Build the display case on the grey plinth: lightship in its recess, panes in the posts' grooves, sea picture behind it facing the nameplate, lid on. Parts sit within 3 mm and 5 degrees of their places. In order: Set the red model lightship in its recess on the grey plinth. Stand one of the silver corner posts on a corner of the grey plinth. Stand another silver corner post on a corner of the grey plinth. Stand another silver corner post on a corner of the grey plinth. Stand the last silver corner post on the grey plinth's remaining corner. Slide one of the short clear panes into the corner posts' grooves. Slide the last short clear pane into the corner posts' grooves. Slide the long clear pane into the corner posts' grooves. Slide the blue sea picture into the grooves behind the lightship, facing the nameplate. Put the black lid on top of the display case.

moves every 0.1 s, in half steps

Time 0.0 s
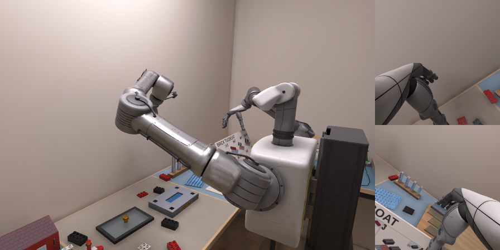C512 R572579593500600500417500556104t509490633i525612635m507613635r489613631e664579563 L454567526500600500583500444104t509510633i525388635m506387635r489387631e459533426

R501498497 L501498497
R501490497
R501480497
R500474496 L500498496
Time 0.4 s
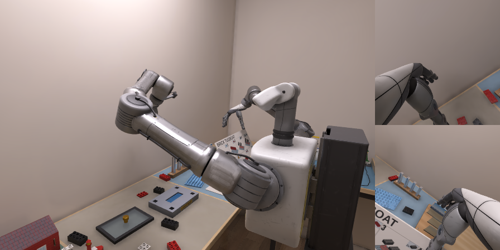C512 R572577593500600500417500556104t509490633i525612635m507613635r489613631e663578563 L454567526500600500583500444104t509510633i525388635m506387635r489387631e459533427

R500474496
R500482496
R501492497
hold
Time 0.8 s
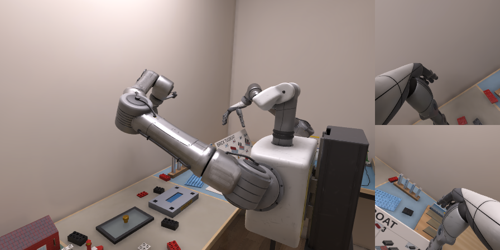C512 R572574593500600500417500556104t509490633i525612635m507613635r489613631e662576564 L454567526500600500583500444104t509510633i525388635m506387635r489387631e459533426

hold
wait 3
R501496493
hold
hold
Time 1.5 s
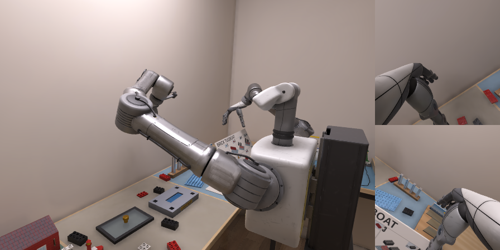C512 R572574592500600500417500556104t509490633i525612635m507613635r489613631e662576564 L454567526500600500583500444104t509510633i525388635m506387635r489387631e459533426

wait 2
Lr499511501
Lr499545493
Li501500500r500563468
Lr501552444
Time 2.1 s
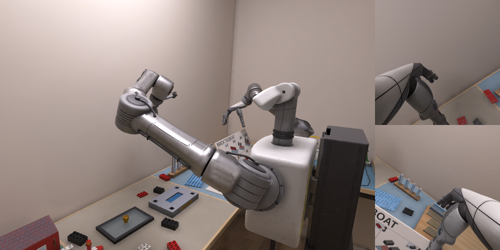C512 R572574592500600500417500556104t509490633i525612635m507613635r489613631e662576564 L454567526500600500583500444104t509510633i525388635m506387635r487434622e459533426

Lr502523451
hold
Lr500500492
Lt500498501i500501500
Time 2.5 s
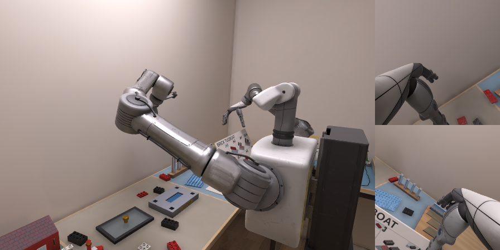C512 R572574592500600500417500556104t509490633i525612635m507613635r489613631e662576564 L454567526500600500583500444104t509510633i526388635m506387635r489457573e459533426

Rt501503501i500497501m500496500r500496500 L497504484t501494501i500504501m500504500
Rt501507501i500493501m500493500r500493500 L493512464t501491501i500507501m500507500
Rt502510500i500490500m500490500r500490500 L486522438t502490500i500510500m500510500
Rt502510500i500490499m500490500r500490500 L482532418500502500500i500511500m500510500
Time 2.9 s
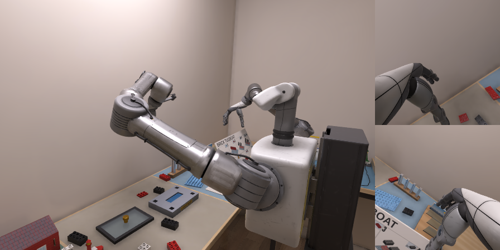C512 R572574593500600500417500556091t510497634i525604636m506606635r489606631e662576564 L452569519500600500583500444090t510501635i526396636m506395635r489457572e455534419

Rt502509500i500491499m500489500r500490500 L479536407i500509499m500511500
Rt501509500i500491500m500489500r500490500 L477538403t500498499i500509500m500511500
Rt502510500i500491500m500489500r500489500 L477538403499502498500t501495500i500510500m500511500
Rt502510500i500490500m500489500r500489500 L477540403t501491500i500505500m500505500
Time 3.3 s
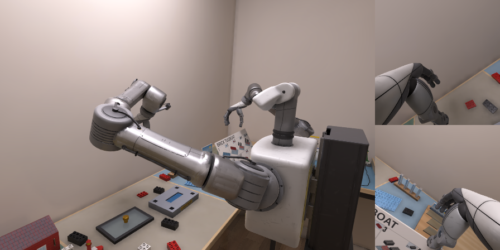C512 R572574592500600500417500556067t512509634i525592635m506591635r489592631e662576564 L447578499499600500582501443071t511496634i526409636m506409635r489457572e449539399

Rt502510500i500489500m500489500r500489500 L477540403t502490500i500505500m500505500
Rt502510500i500489500m500489500r500489500 L477540401t500497500r500500499
Rt502509500i500489500m500495500r500494500 L477538401499502498500t500488499i499509499m500509498r500500497
Rt501508500i500495500m500495500r500495500 L479538402t500499500i500501500m500501500r501500500
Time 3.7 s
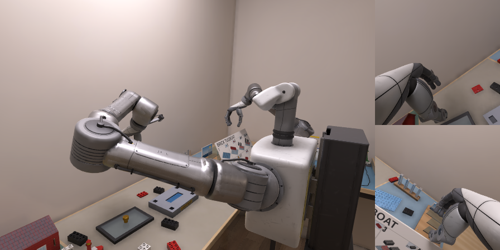C512 R572574592500600500417500556041t514522634i525578635m506579635r489579631e662576564 L442587478500600501582501442055t513486634i525415635m506415635r489457571e447544377

Rt500502500i500496500m500496500r500496500 L479540402t500496500i500501500m500501500
Rt500503500 L477540403500502500500t500502500i500496500m500496501r500500501
Ri500497500m500499500 L477540401
Rt501508498i500495499m500498499 L477540403i500498500
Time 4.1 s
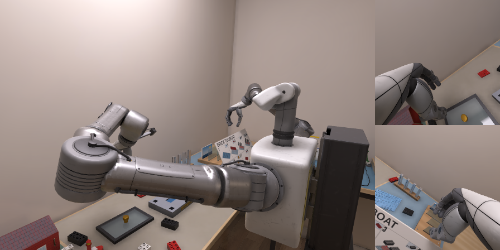C512 R572574592500600500417500556033t515526634i525574635m506575635r489575631e662576564 L436596457500600501581501441054t513484634i525414635m506414635r489457571e452549354

Rt500499500i500501500m500499500 L477540403
Rt500499500i500502500m500500501 L477538403497502499500
Rm500501500 L477538403
L477540403500502500500
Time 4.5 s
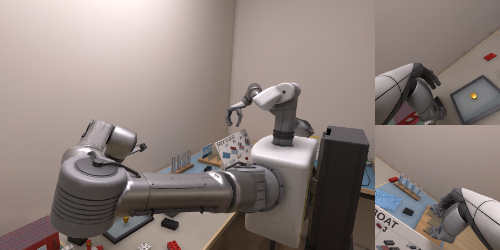C512 R572574592500600500417500556032t515527634i525574635m506574636r489575631e662576564 L431605437500600500580500441055t513485634i525413635m506413635r489457571e462551335

L477540403
L477540403
L479546413
R502498499 L482554425500502500500
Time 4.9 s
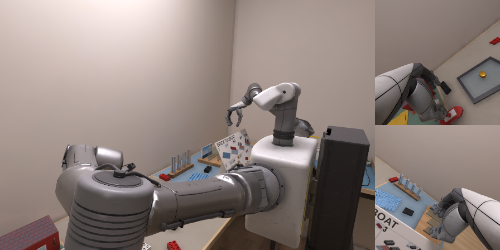C512 R572573592500600500417500556032t515527634i525574635m506575635r489575631e662576564 L426614417500600500580500440055t513485634i525413635m506413635r489457571e476549321

L488552448
L496546476
L499530494
L502512499
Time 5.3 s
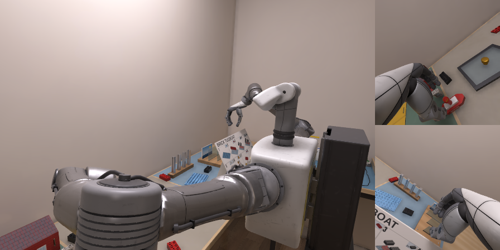C512 R572573592500600500417500556032t515527634i525574635m506575635r489575631e662576564 L424624410500600500579500439055t513485634i525413635m506413635r489457571e478550318

hold
hold
hold
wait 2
R502500499
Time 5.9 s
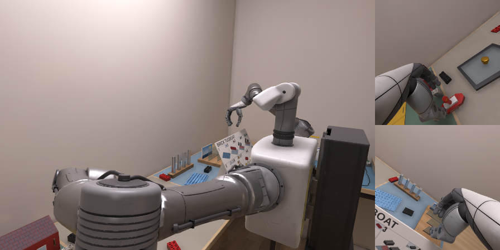C512 R572574592500600500417500556032t515527634i525574635m506575635r489575631e662576564 L424624410500600500579500439055t513485634i525413635m506413635r489457571e478550318

hold
hold
R502498499 L502502499
L500522500500496500500
L500548500500494500500
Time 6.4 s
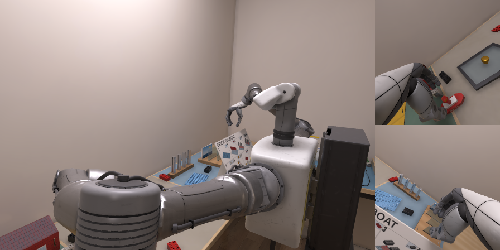C512 R572574592500600500417500556032t515527634i525574635m506575635r489575631e662576564 L424626410500600500580500440055t513485634i525413635m506413635r489457571e478550318

L501566502500494500500
L500572500500494500500e473520518
L502564499500496500500
L502546499
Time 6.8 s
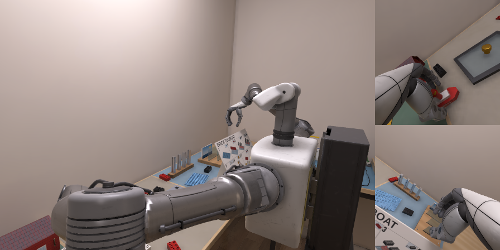C512 R572574592500600500417500556032t515527634i525574635m506575635r489575631e662576564 L424641410500600500582500443055t513485634i525413635m506413635r489457571e473555321

R504498498 L504526498
hold
hold
hold
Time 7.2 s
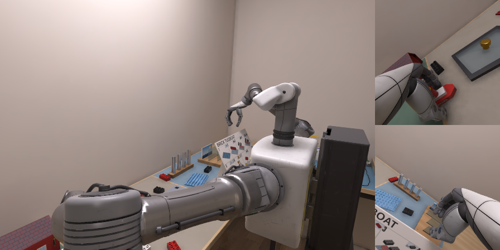C512 R572574592500600500417500556032t515527634i525574635m506575635r489575631e662576564 L424645410500600500582500443055t513485634i525413635m506413635r489457571e472556322

Lt502486501i501507501m500507501r500501495
Lt502485501i501506501
Lt502485501i501507501m501507501r500501495
Lt502488500i499508500m500508500r500502496
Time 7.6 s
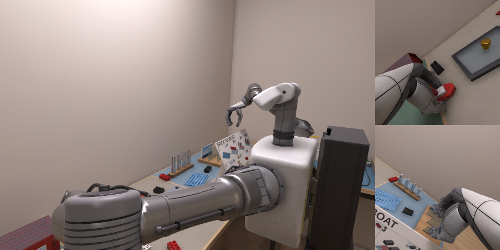C512 R572574592500600500417500556032t515527634i525574635m506575635r489575631e662576564 L424645410500600500582500443032t515469635i526421636m507421636r489458566e472556322

Li499508500m500508500
Lt501493499i499509499m500509499
Lt502490497i499510498m500510498
Lt502488497
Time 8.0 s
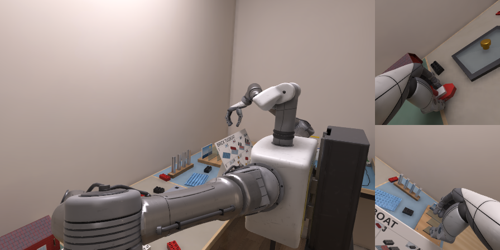C512 R572574593500600500417500556032t515527634i525574635m506575635r489575631e662576564 L424644410500600500582500443027t515469636i526426636m507426637r489459563e472556322

Lt503485497
Lt503481496
Lt504478495
Lt504477495
L502496499
L503478503
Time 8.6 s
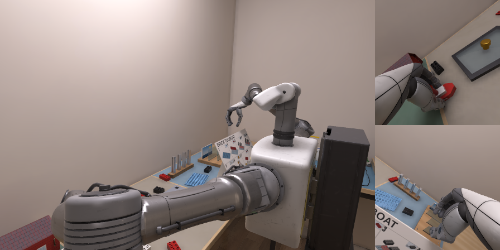C512 R572574592500600500417500556032t515527634i525574635m506575635r489575631e662576564 L424644410500600500582500443027t515467636i526424637m507424638r489459563e472556322

L510458513
L530454539
L550464570
L561478585
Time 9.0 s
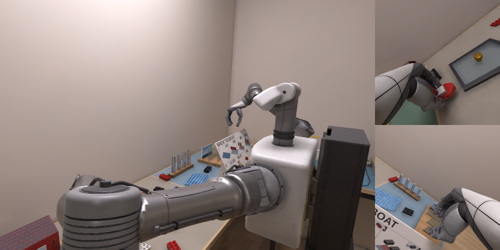C512 R572573592500600500417500556032t515527634i525574635m506575635r489575631e662576564 L430636419500600500583500444027t515467636i526424637m507424638r489459563e470555324

L563486590
L565488589
L568488590e436522584
L567490589500502500500e439518594
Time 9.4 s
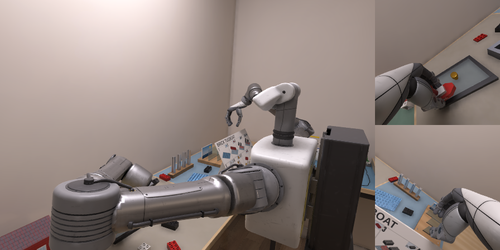C512 R572574593500600500417500556032t515527634i525574635m506575635r489575631e662576564 L444634438500600500583500444027t515467636i526424637m507424638r489459563e457560339

L565490589
L565490589
L565490589
L565490589
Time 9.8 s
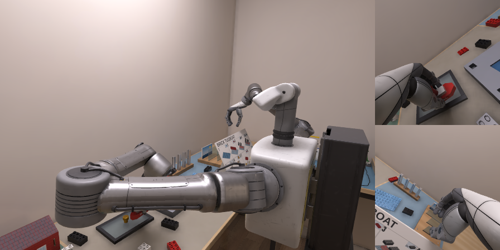C512 R572574593500600500417500556032t515527634i525574635m506575635r489575631e662576564 L458632458500600500582500443027t515467636i526424637m507424638r489459563e446565364

L565488589500502500500
L565488589
L564488588
L566490587
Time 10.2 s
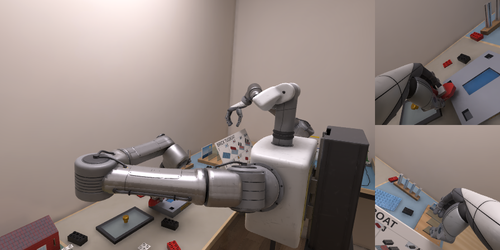C512 R572574593500600500417500556032t515527634i525574635m506575635r489575631e662576564 L473630478500600499582500443027t515467636i526424637m507424638r489459563e442568393

L564492588
L559500581502502499500
L553512571
L534526544
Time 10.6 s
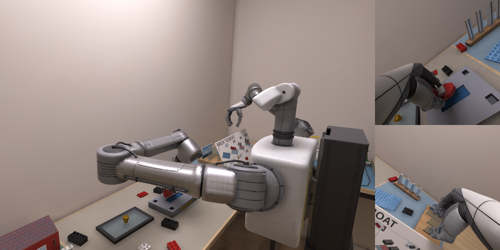C512 R572574593500600500417500556032t515527634i525574635m506575635r489575631e662576564 L486630496500600499581499442027t516467636i526424637m507424638r489459563e446570418

L514534518
L503524501
hold
hold
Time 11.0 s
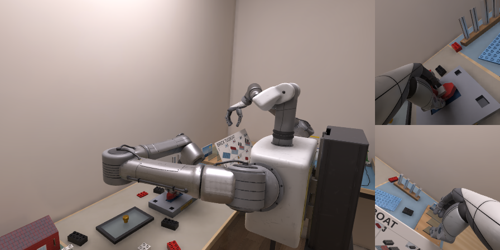C512 R572574593500600500417500556032t515527634i525574635m506575635r489575631e662576564 L488635498500600500581500442027t516467636i526424637m507424638r489459563e447574422

hold
hold
hold
L498498496
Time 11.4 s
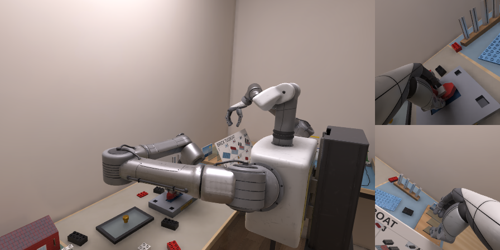C512 R572574593500600500417500556032t515527634i525574635m506575635r489575631e662576564 L488635498500600500581500442027t516467636i526424637m507424638r489459563e447574421

hold
L500498496
hold
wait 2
L501500497
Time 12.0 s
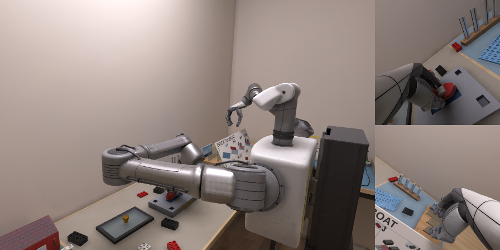C512 R572574593500600500417500556032t515527634i525574635m506575635r489575631e662576564 L487635498500600500581500442027t516467636i526424637m507424638r489459563e447574421

L505502496499504498500
L506504493498506496500
L504508494
L503510497
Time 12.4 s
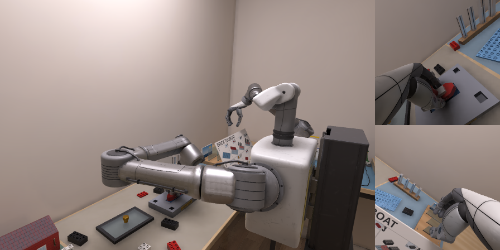C512 R572574593500600500417500556032t515527634i525574635m506575635r489575631e662576564 L488637497502600499580498440027t516467636i526424637m507424638r489459563e447574420

L502510499
L501508497
L501508497
hold
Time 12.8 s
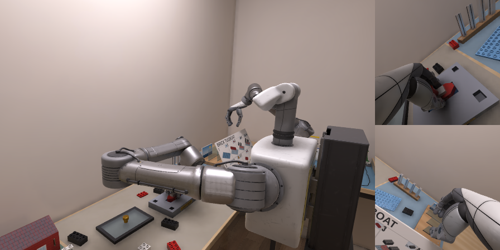C512 R572574593500600500417500556032t515527634i525574635m506575635r489575631e662576564 L488639497502600499580498440027t515467636i526424637m507424637r489459563e447576420

L501502497t501496497
Lt500499498
Lt500500498
Li499505499m500505499
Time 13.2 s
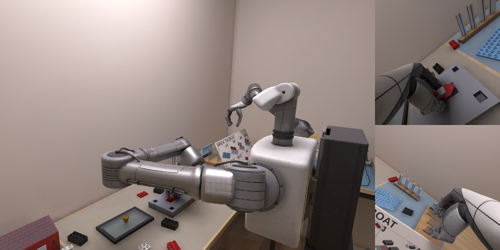C512 R572574593500600500417500556032t515527634i525574635m506575635r489575631e662576564 L488639498502600499580498440028t515472635i526427636m507427636r489459563e447576421

Lt500497500i500501500m500500501
L504498494t500498501i500498501m500498501
Li500498500m500497500
Lt500499500i500498500
Lt500501500m500498500
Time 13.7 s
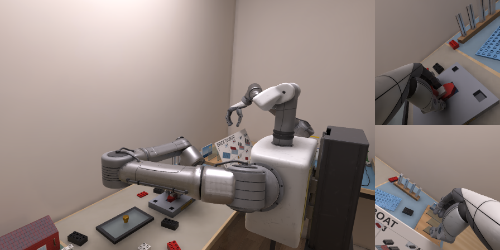C512 R572574593500600500417500556032t515527634i525574635m506575635r489575631e662576564 L488639497502600499580498440031t515470636i526423637m507424637r489459563e447576420

L499498498t499504499i500497499m500496500
Lt499507499i500494499m500493499r500499503
L501496497t499508499i500493499m500491499r500499505
L501496497t499508499i500493500m500493499r500499505
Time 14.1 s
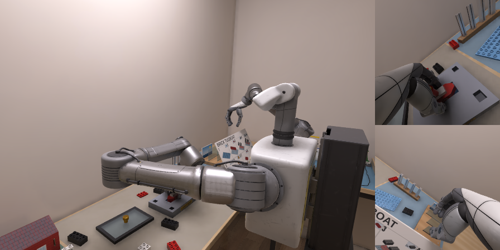C512 R572574593500600500417500556032t515527634i525574635m506575635r489575631e662576564 L488639497502600499580498440043t514477635i526417636m507417636r489459566e447576420

L501490497i500497500m500498499r500498505
L499478498i500501500m500501500
L499460498m500503500
L501438497t500499500i500503500
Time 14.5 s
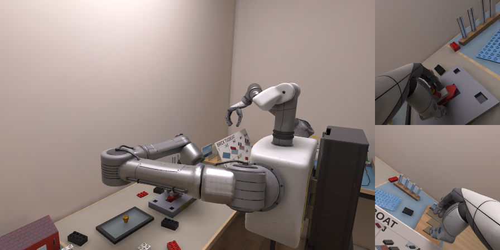C512 R572574593500600500417500556032t515527634i525574635m506575635r489575631e662576564 L488634497502600499580498440050t513482634i526416636m507416636r489457571e447573420

L501424497
L501426497
L501440497
L499466498
